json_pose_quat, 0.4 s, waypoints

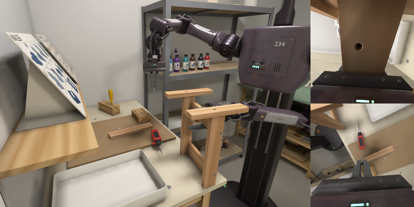R 463 -390 337, 0 -1 -100, 86 -50 1, 8. L 503 -90 259, 95 -32 -2, -1 1 -100, 59. Base. Camera 1006 320 574, -57 -74 -36, -79 61 -1
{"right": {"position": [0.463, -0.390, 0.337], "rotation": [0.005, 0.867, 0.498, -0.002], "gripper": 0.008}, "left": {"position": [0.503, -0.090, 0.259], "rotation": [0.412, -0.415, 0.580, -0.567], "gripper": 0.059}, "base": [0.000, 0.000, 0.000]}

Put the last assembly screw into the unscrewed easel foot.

{"right": {"position": [0.468, -0.304, 0.391], "rotation": [0.000, 0.867, 0.499, -0.002], "gripper": 0.000}, "left": {"position": [0.502, -0.093, 0.250], "rotation": [0.422, -0.409, 0.583, -0.562], "gripper": 0.049}}
